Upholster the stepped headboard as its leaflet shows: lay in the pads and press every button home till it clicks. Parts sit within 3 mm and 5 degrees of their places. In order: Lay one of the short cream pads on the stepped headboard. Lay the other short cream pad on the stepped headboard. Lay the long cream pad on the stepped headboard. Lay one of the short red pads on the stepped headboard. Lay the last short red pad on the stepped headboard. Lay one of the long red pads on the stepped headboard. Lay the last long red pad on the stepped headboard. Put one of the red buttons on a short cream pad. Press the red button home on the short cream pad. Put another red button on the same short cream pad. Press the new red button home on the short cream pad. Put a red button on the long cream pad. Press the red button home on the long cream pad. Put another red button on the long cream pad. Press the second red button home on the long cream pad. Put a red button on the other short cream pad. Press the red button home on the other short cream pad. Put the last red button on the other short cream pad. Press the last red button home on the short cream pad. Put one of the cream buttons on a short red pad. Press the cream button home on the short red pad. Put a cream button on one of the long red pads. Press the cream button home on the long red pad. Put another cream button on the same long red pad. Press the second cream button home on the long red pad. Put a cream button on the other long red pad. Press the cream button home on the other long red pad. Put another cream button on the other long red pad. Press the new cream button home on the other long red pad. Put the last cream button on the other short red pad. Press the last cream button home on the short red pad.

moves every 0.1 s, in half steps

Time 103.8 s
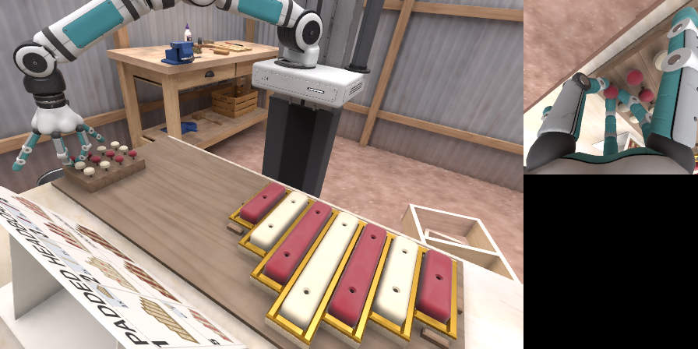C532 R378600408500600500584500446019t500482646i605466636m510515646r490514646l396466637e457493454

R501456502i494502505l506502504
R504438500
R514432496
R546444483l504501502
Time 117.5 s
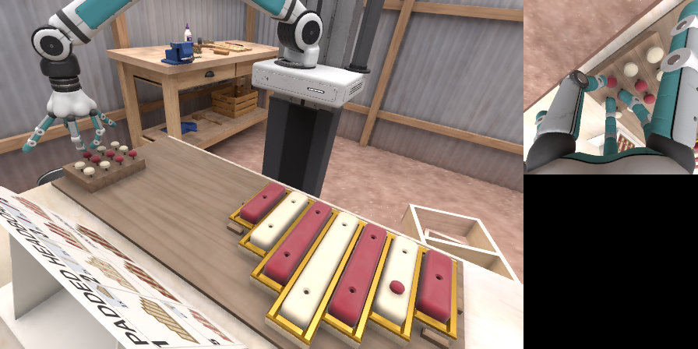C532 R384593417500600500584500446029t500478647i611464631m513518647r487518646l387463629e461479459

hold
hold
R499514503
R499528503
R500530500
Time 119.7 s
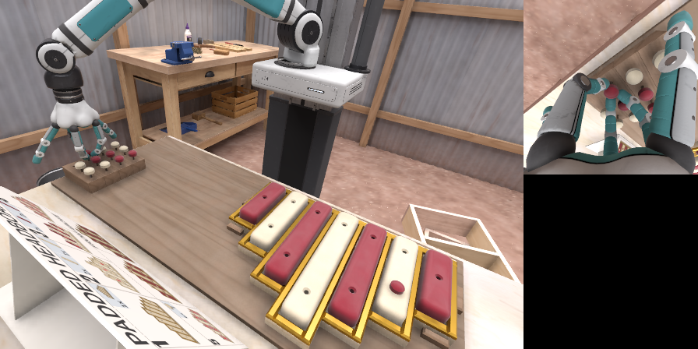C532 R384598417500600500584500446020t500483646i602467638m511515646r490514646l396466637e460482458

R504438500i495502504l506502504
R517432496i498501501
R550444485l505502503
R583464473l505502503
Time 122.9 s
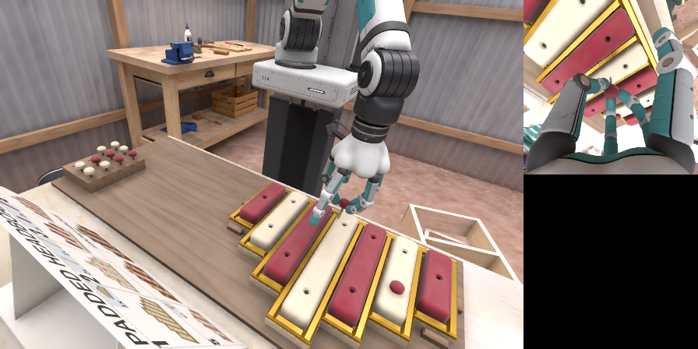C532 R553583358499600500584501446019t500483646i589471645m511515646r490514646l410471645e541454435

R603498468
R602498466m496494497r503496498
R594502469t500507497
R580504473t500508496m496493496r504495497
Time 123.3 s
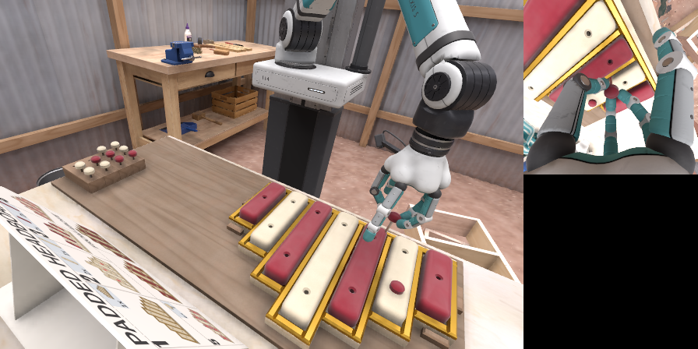C532 R575583350499600500584501446020t500483646i589471645m511515646r490514646l410471645e551462430

R556506483m495492496r504494497
R532508491
R514506496
Rt500509495
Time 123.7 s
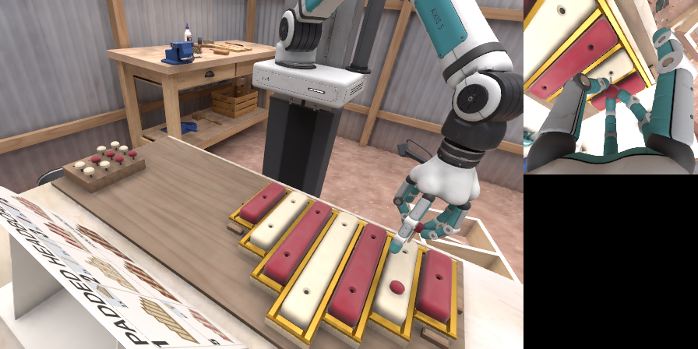C532 R584585347500600500584500446019t500483646i589471645m511515646r490514646l410471645e556467428

R499498503
hold
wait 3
R498496504
hold
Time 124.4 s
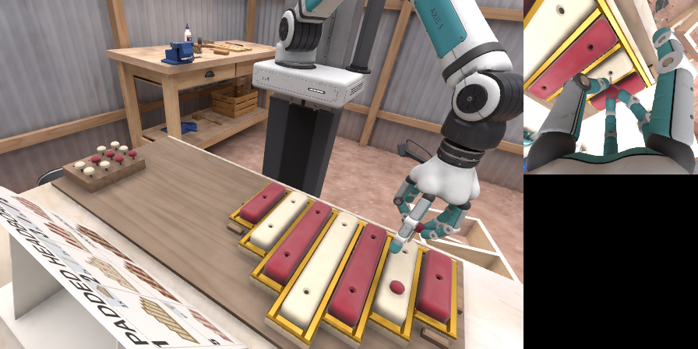C532 R584585347500600500584500446019t500483646i589471645m511515646r490514646l410471645e555466428

hold
hold
R502510499
R503524498
R502528499
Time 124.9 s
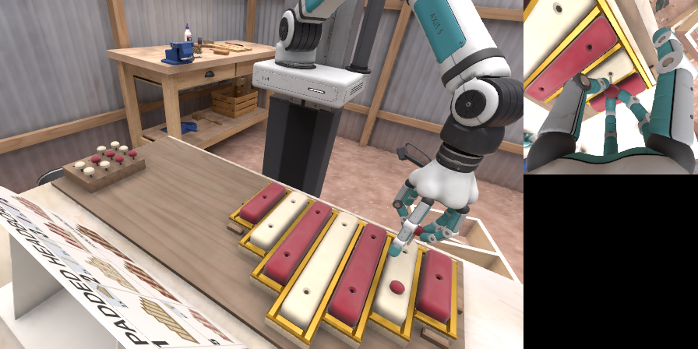C532 R585588347500600500584500446019t500483646i589471645m511515646r490514646l410471645e556468427

R500526500
R499526503
R499524503
R498522501
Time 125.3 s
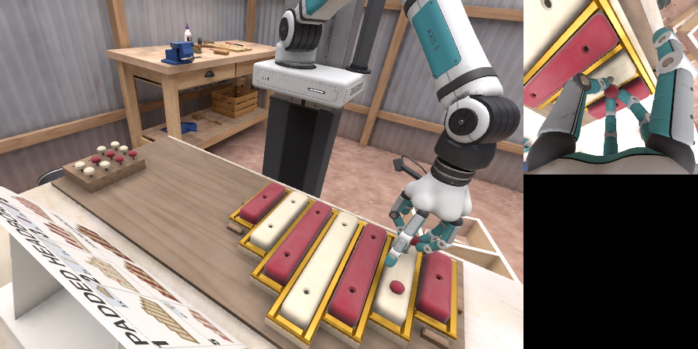C532 R585593346500600500584500446019t500483646i589471645m511515646r490514646l410471645e557472425

R498520501
R499516503
R499514503
R499510503
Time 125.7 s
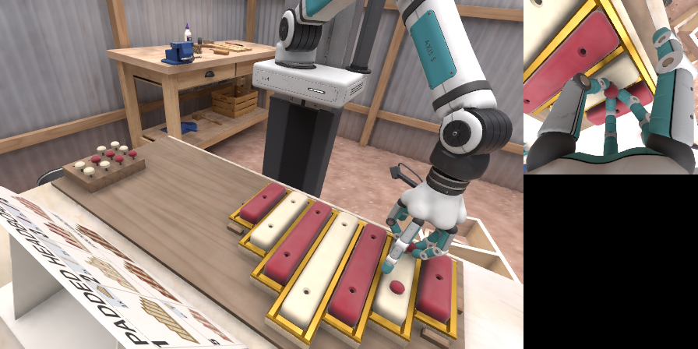C532 R585598346500600500584500446019t500483646i589471645m511515646r490514646l410471645e557474424

R499506503t500506497m496494497r503496498
R499502503t500502499m499498499r501499499
Rt500499500m500501500r500501500
hold
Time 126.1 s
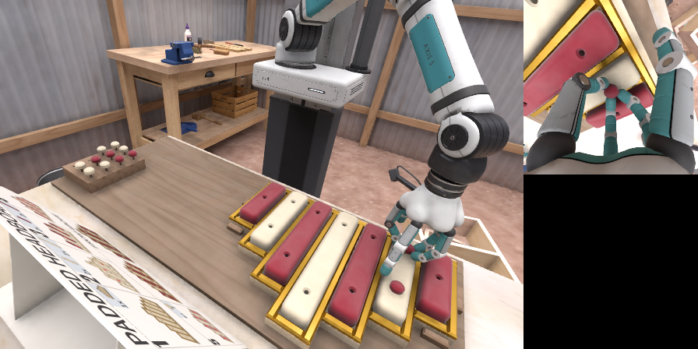C532 R585600346500600500584500446022t500481647i589471645m512516647r489515646l410471645e557475423

Rm501501500r499501500
Rt500499500
Rt500497500i502499499m502503500r498502500l498500499
Rt500496500m502503500
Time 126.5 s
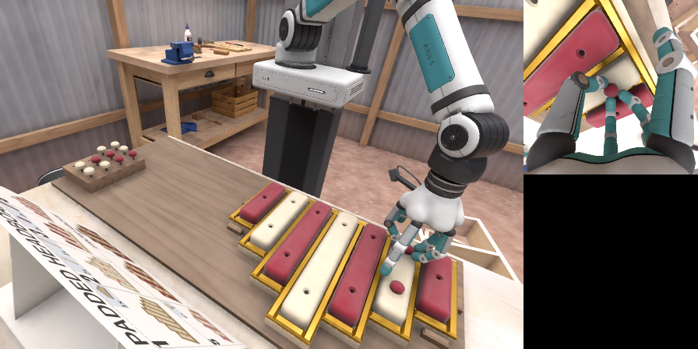C532 R585600346500600500584500446026t500479647i589471645m513517647r488516646l410471645e557475423

Ri507498497m501502500r499502500l494498497
Ri514496492r499502500l487496492
R498496501i516495490l486495491
R496488505i514495490l487496491
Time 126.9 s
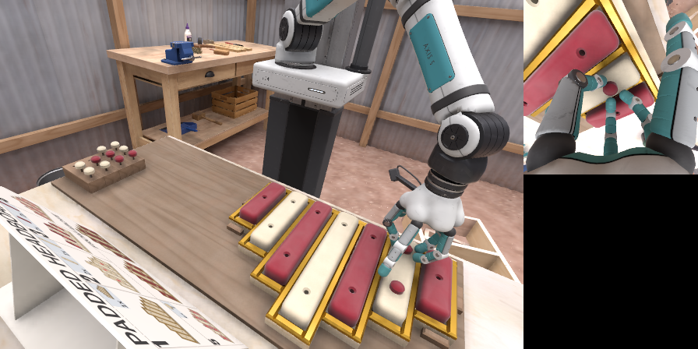C532 R585599346500600500584500446030t500477647i604466637m514519647r487518646l397467637e557475423

R494478506t500502500i511496491m499499500r500499501l488496491
R496480505t500505500m497496500r502497501
R499486503t500505500
Rt500505500m497496500r503495500
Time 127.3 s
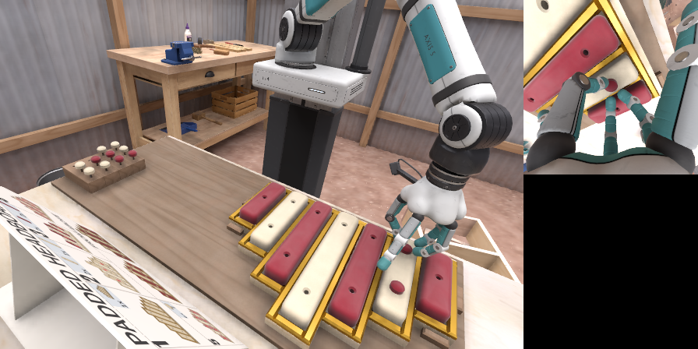C532 R584596347500600500584500446022t500481647i612464630m511516647r488516647l389464631e557472425

Rt500505500m497496500r504495500
R499502503t500503498m498497498r502497498
R499504503t500501500m499499500r501498499
R498508501t500501500m499499500r501498499
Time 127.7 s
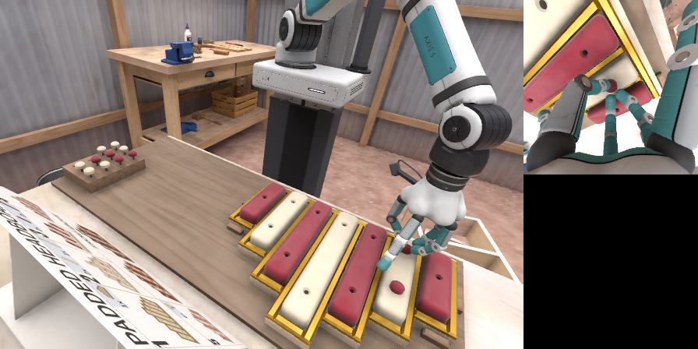C532 R584597347500600500584500446015t500485646i612463629m509513646r491512646l389464631e557473425

R498510501t500504499i498501502m498497499r503496499l500500499
R499510503t500500501i501500500m500499500r500500501l498499498
R498510504t500501499m499498499r501500499l498499498
R498514504t500504498i497501502m497496498r502498498l499500499
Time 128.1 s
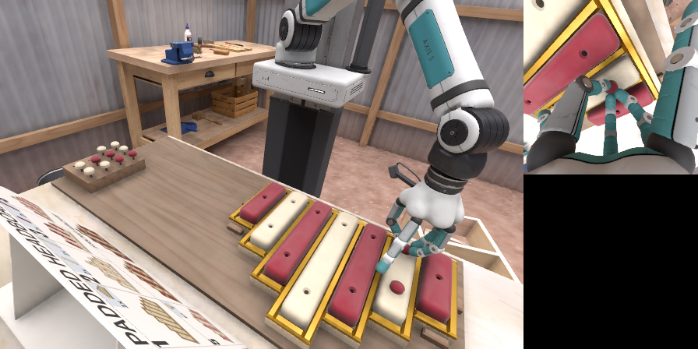C532 R584598347500600500584500446012t500486646i612464630m509512646r492511646l388464630e557473424

R499516503i496501504l502501502
Ri496501503l504501504
Ri499500501m498497498l504501504
hold
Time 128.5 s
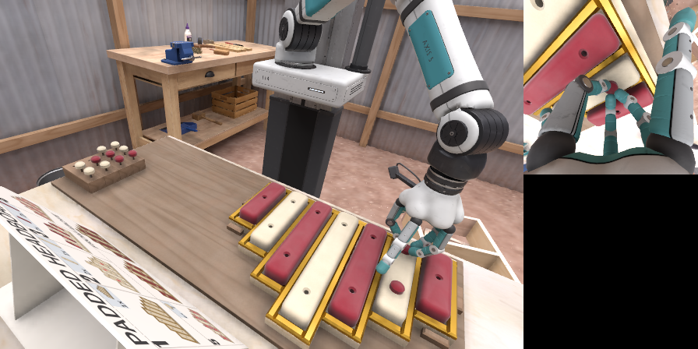C532 R584598347500600500584500446011t500486646i605466636m509511646r492510645l392465634e557474424

hold
R496494505
R488474508t500503499i499500500m498498499r501499500
R456462516t500500499i499500500m500499500r500499500l499500499
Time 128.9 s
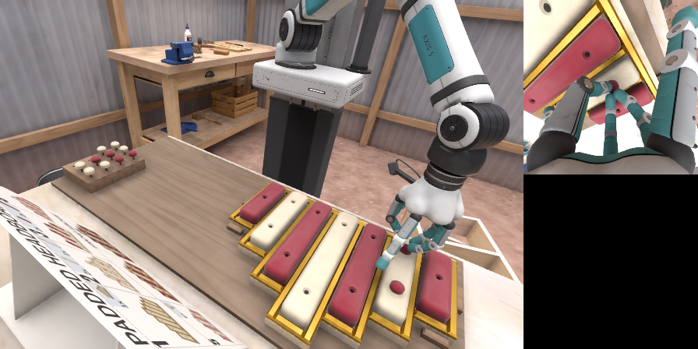C532 R582595348500600500584500446008t500489645i605466636m508510645r493510645l395466636e556472425

R423458528t500495501i502500499m502503501r498502500l497499498
R404474535t500492502i505499496m504506501r496506501l495498496
R399490536t500491502i506498496m505507501r495508501l493498494
R399498536501502502500i504498496
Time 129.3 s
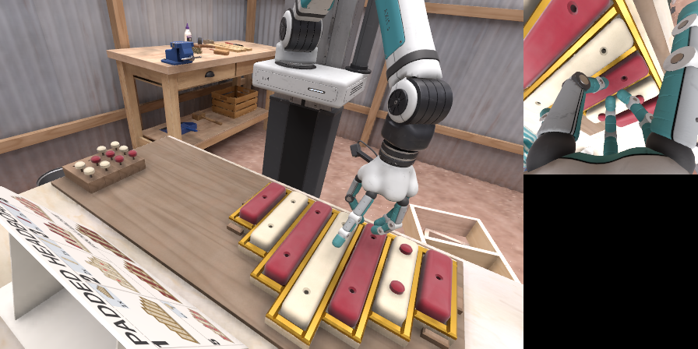C532 R561591355500600500584499446023t500480647i611464631m512516646r489515646l391464633e546461430

R399498536i503499497l496499496
R398498537
R398498537i504499496l497499497
R399498536i504499496l497499498
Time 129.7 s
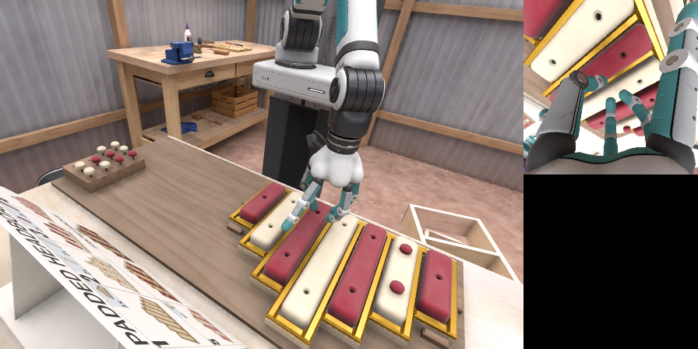C532 R541591361500600500584500446028t500478647i610464632m513518647r487518646l390464632e536455433

R399498536500502500500
R398498534l498499498
R399500536
R399498536
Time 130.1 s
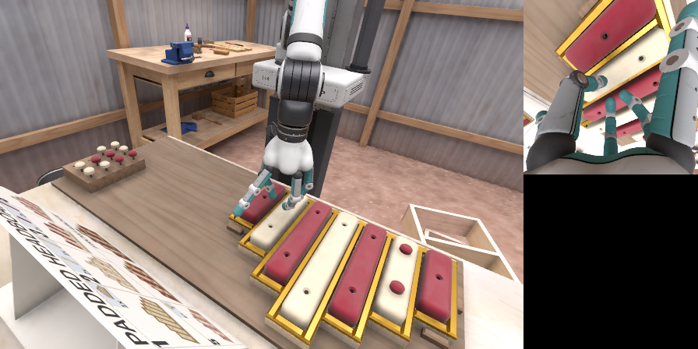C532 R516591370501600500583499445028t500478647i610464632m513518647r487518646l387463629e525452437

R398498537
R399498536501502502500
R399500536
R398498534
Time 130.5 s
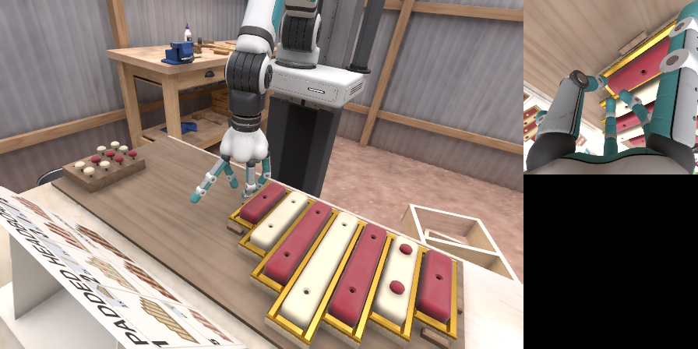C532 R493591378500600500583500444028t500478647i610464632m513518647r487518646l387463629e514451440

R399498536
R399498536
R399500536
R399500536
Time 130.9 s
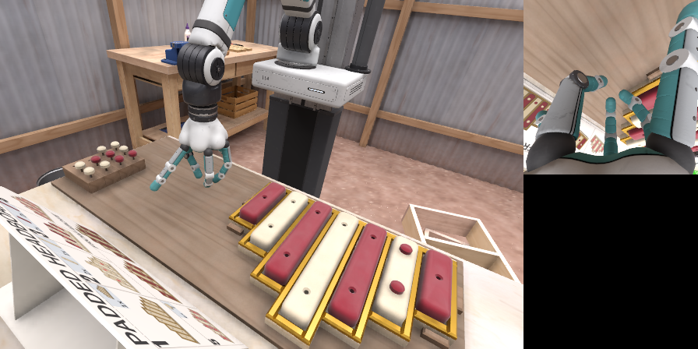C532 R471591385500600500583500444028t500478647i610464632m513518647r487518646l387463629e504451444

R398500537500502500500
R398498537
R399498536
R399498536499502503500
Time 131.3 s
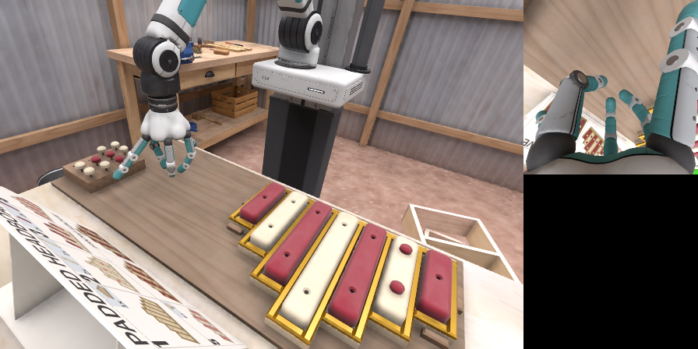C532 R448590393501600500582499443028t500478647i610464632m513518647r487518646l387463629e493454448

R399500536
R399500536
R399500536
R398498534
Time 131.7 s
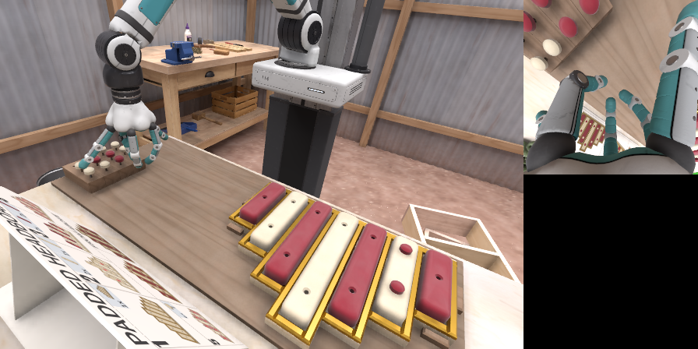C532 R426590400500600500582499443028t500478647i610464632m513518647r487518646l387463629e482459451

R399500536
R399500536501502502500
R399500536
R409502532
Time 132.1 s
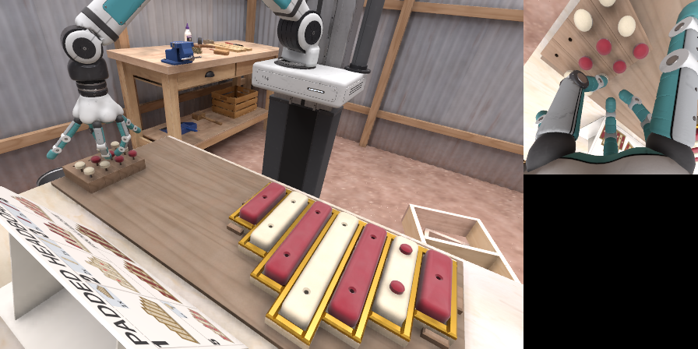C532 R403591408500600500582500442028t500478647i610464632m513518647r487518646l387463629e472467454

R423504528
R446508520
R468510513
R484506508
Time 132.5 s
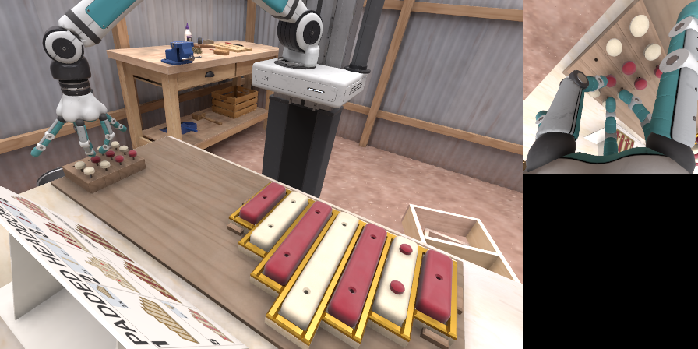C532 R393592411500600500582500442028t500478647i610464632m513518647r487518646l387463629e465474456

hold
hold
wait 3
R500500500
hold
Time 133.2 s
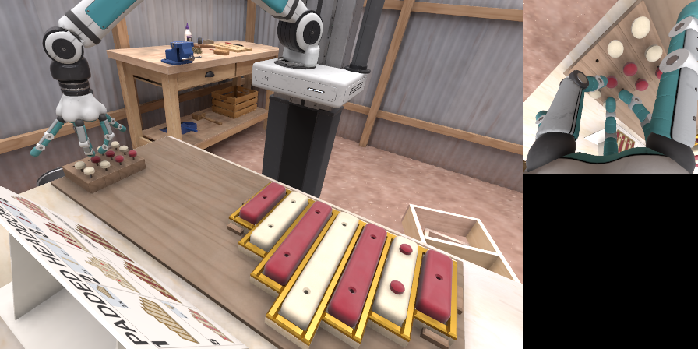C532 R393592411499600500582501442028t500478647i610464632m513518647r487518646l387463629e465474456

hold
hold
R499514503
R500528500
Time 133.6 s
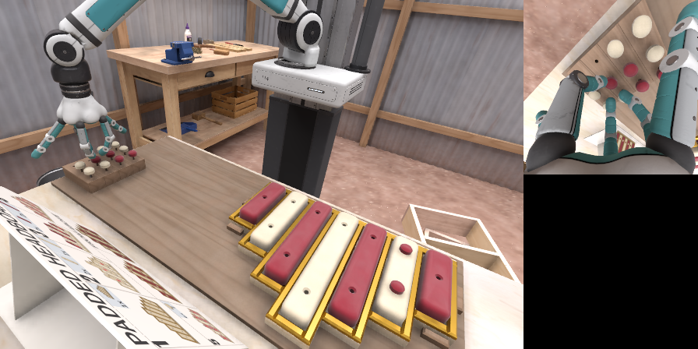C532 R393595411500600500582500442028t500478647i610464632m513518647r487518646l387463629e465475456

R500532500
R498526501
R499518503
R499508503
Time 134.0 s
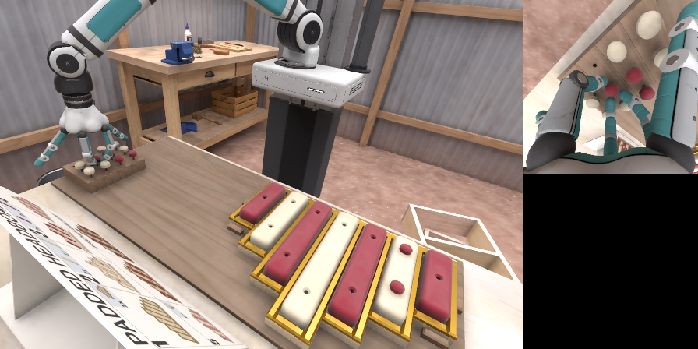C532 R393600411500600500582500442028t500478647i610464632m513518647r487518646l387463629e463478455

R499504503
hold
hold
Rt500502500i503499497m499499500r501499500
Rt500505500m497496500r502497500
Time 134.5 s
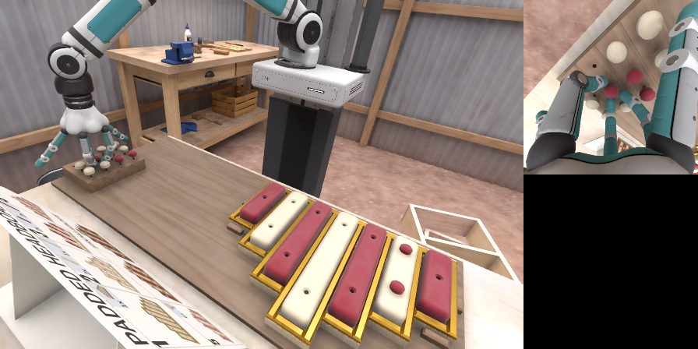C532 R393600411499600500582501442027t500479647i610464632m513517647r487517646l387463629e463479455

Rt500502500m499498500r501498500
Rt500504498i502499498m498497499r502497499l501500501
Rt500507496i499500501m496495497r503495497l504501503
Rt500505497i496501504m497496497r502497498l507502506
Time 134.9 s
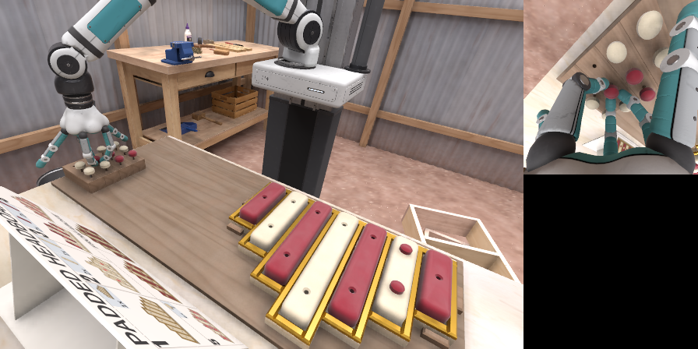C532 R393600411499600500582501442021t500482646i609464632m511516646r489515646l390464632e463479455

Rt500503499i495502504m498497498l506502505
Rt500504498i495502504m498496498r502498499l506502505
Rt500505498i494502504m497495498r503497499l506502505
Ri494502504l506502505
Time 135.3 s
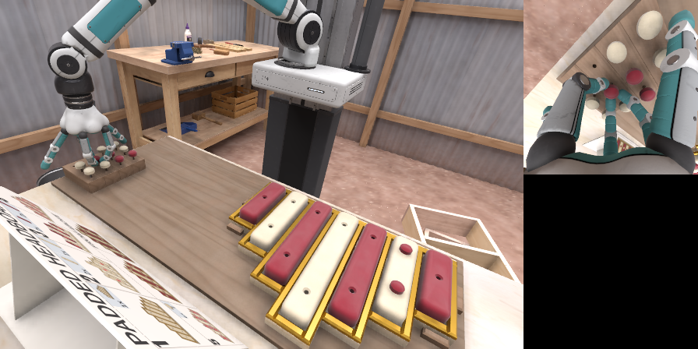C532 R393600411499600500582501442020t500482646i602467638m511515646r489515646l397466637e463479455

Ri494502504l506502504
R499496503i493502504r502497498l503501502
R499480503i493502504
R501458502i494502503l503501502
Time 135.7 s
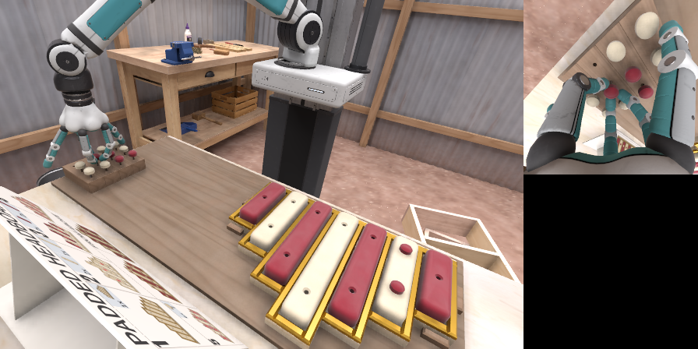C532 R393599411500600500582500442020t500482646i595469642m511515646r490514646l401468640e464478455

R502440499i494502503
R508436495
R535444477
R564458459
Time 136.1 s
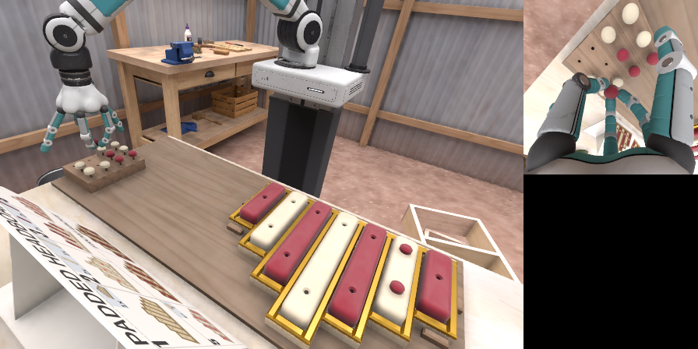C532 R399585407499600500582501442020t500482646i590471645m511515646r489514646l404468642e469469456

R579476449
R584492446
R585498444499498498500
R585498444
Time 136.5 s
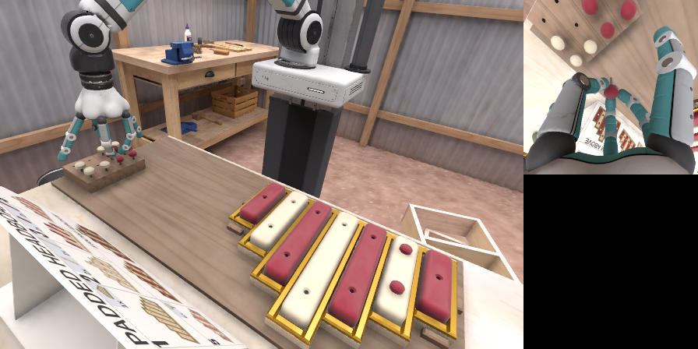C532 R418583394499600500582501443020t500482646i590471645m511515646r489514646l404468642e479462451

R583498445
R586500445
R586500445
R585498444499498498500
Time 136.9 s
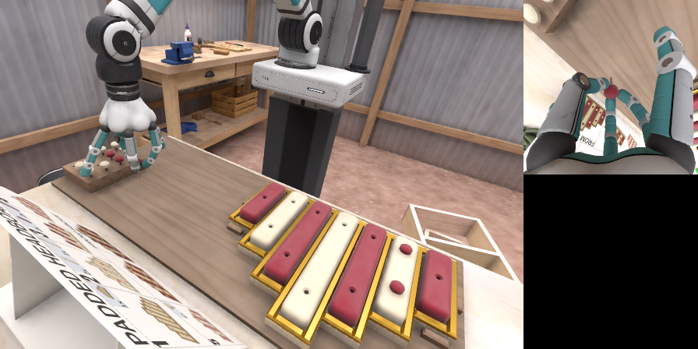C532 R435583383499600500582501443020t500482646i590471645m511515646r489514646l404468642e488459446

R585498444
R586498445
R586498445500498500500
R585498444
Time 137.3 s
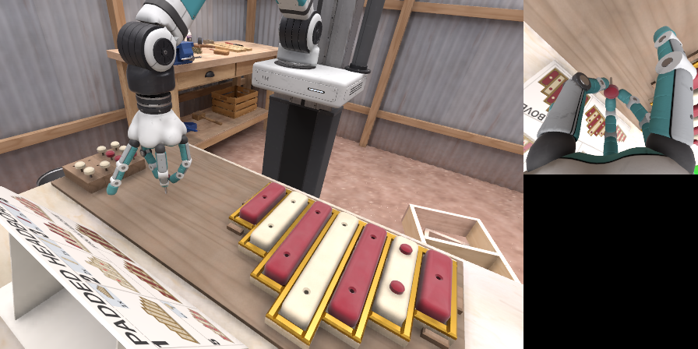C532 R457583368499600500583501444020t500482646i590471645m511515646r489514646l404468642e496459440

R583498445
R584498446
R586498445
R586498445499498498500
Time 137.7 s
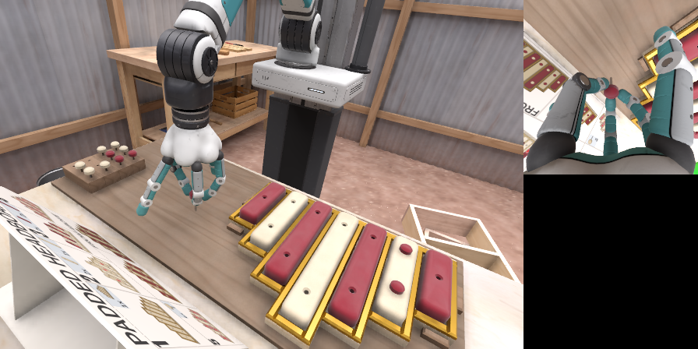C532 R476583355499600500583501444020t500482646i590471645m511515646r489514646l404468642e505461434

R586500445
R585498444
R586498445
R586498445
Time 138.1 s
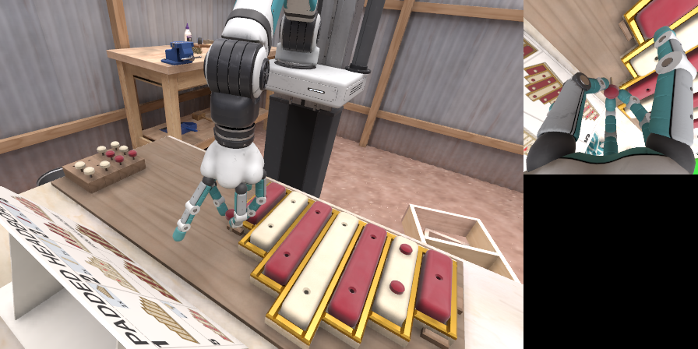C532 R493583344500600500583500445020t500482646i590471645m511515646r489514646l404468642e514465427

R586498445499498498500
R585498444
R586498445
R584500446
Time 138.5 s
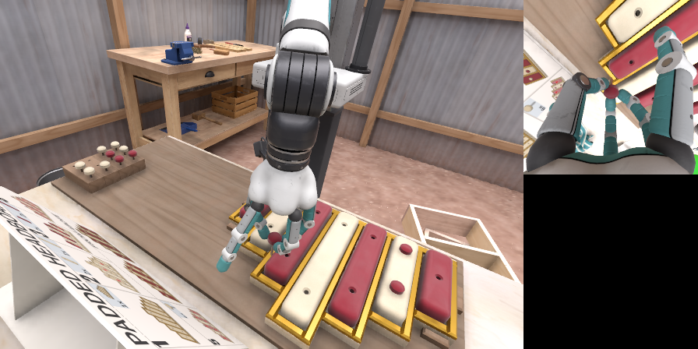C532 R515583329500600500584500446020t500482646i590471645m511515646r489514646l404468642e522472421

R576502452500498500500
R564504459
R544506472
R525508487
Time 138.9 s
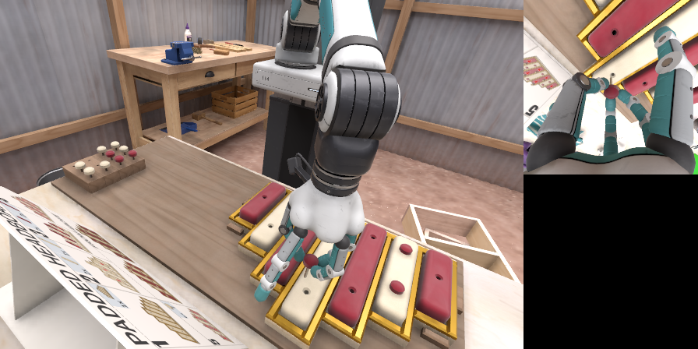C532 R527585321500600501584501446020t500482646i590471645m511515646r489514646l404468642e529482415

R511504495
R503498501497500499500
hold
hold
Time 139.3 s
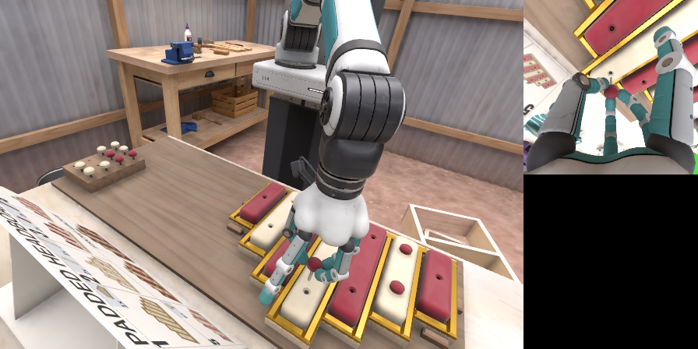C532 R528585321500600500584500446020t500482646i590471645m511515646r489514646l404468642e530483415

R498498501
hold
R499504503
R502516499
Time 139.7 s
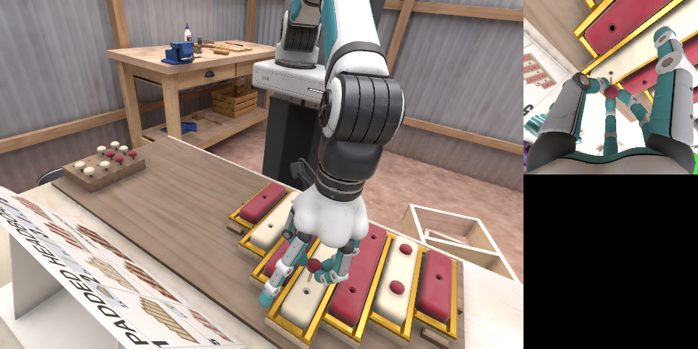C532 R528586320500600500584500446020t500482646i590471645m511515646r489514646l404468642e530483415

R502526499
R500528500
R498524501
R499524503
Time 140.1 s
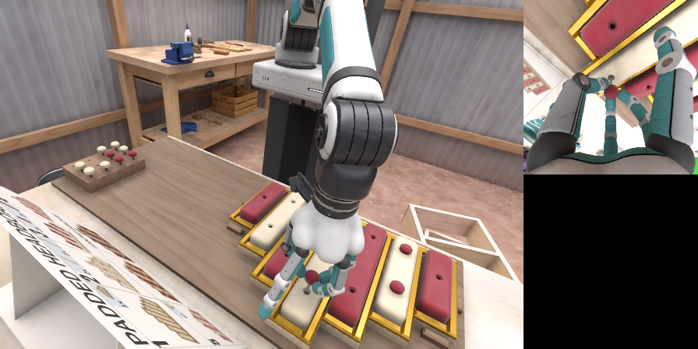C532 R528593320500600500584500446020t500482646i590471645m511515646r489514646l404468642e530488413

R499524503
R499522503
R500518504m497495497
R499514503
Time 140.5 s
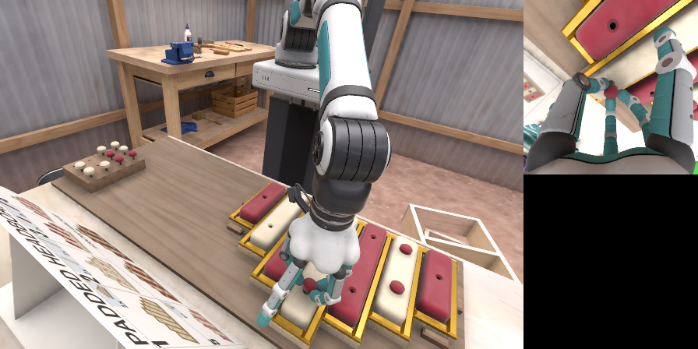C532 R529598320500600500584500446020t500482646i590471645m511515646r489514646l404468642e530491412

R499512503
R499508503
R499504503t500502499m498497499r501499499
Rt500501500m499500500r500499500
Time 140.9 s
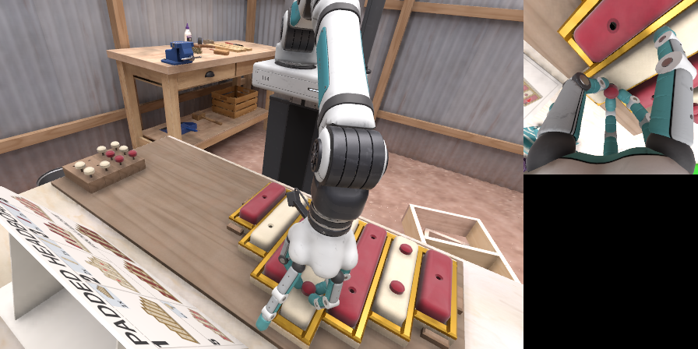C532 R528600320500600500584500446021t500482646i590471645m511515646r489514646l404468642e530492412

Rt500499500m500501500r500501500
Rm501501500r500501500
Rt500499500r499501500
Rt500499500m501501500r499501500
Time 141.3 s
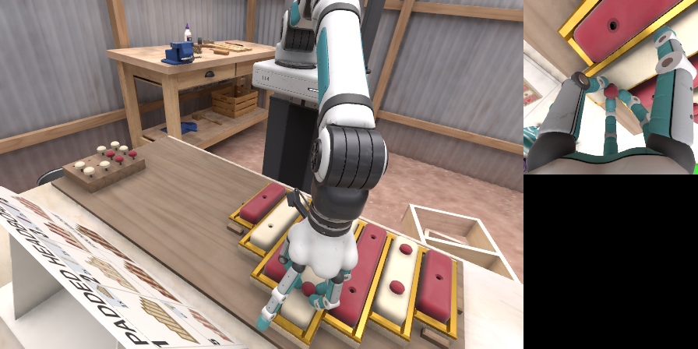C532 R528600320500600500584500446023t500480647i590471645m512516646r489515646l404468642e530492412

Rt500497500m502503500r498502500
Rr499501500
hold
Rm501501500
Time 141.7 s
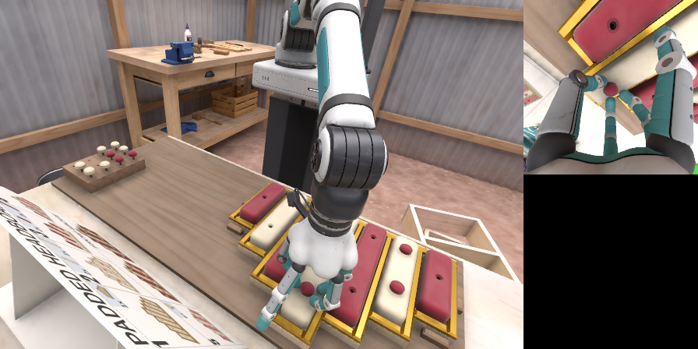C532 R528600320500600500584500446028t500478647i590471645m513518646r487517646l404468642e530492412

R498492504
R497482507
R497476507t500503500i523492484m498498501r501499501l483495487
R499482506t500505500m497497501r502498501
